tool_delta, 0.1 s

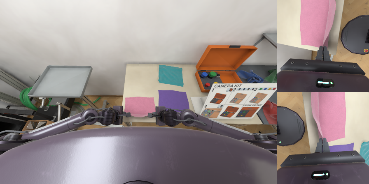R 113 653 190, -24 90 36, 1 -37 93, 2. L -102 653 194, 26 90 35, -1 37 -93, 2. Base. Head 0 60. Camera 727, 0 87 50, 100 0 0

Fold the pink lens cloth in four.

R499511499512500503499 L500489499488500497499 B500500500
